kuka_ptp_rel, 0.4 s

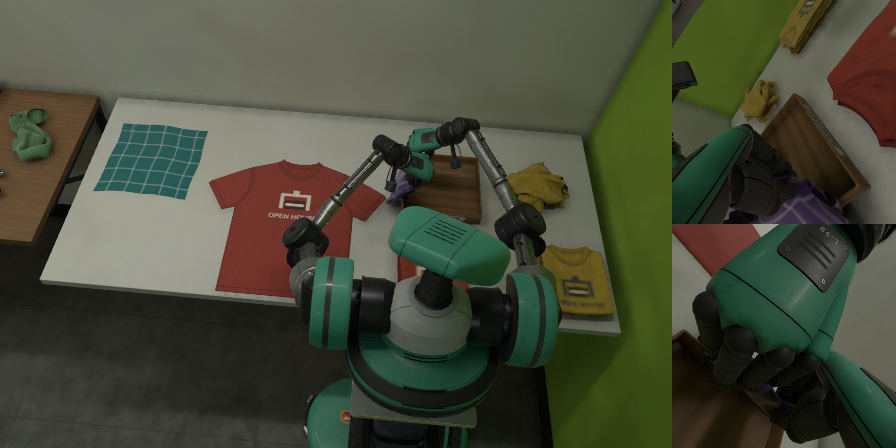R joints 83 8 -58 41 87 -68 -72, 678 -3 916, 27 1 -96, 0 100 1, 0, tips 15 34 125, 21 49 125, 3 48 126, -13 47 122, -28 49 109. L joints 63 18 -44 82 67 -76 -53, 583 -4 914, 28 0 -96, 0 100 0, 0, tips 14 -36 125, 21 -49 125, 2 -50 126, -13 -48 122, -28 -49 109. Torso joints 231. Base. Camera -519 170 2262, 57 3 -82, 9 -100 2

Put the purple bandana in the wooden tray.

R: PTP_REL {A1 -3.34, A2 4.42, A3 1.48, A4 2.03, A5 0.51, A6 -0.11, A7 -3.75}
L: PTP_REL {A1 -0.27, A2 -5.21, A3 -2.90, A4 -4.69, A5 -3.34, A6 3.76, A7 0.54}
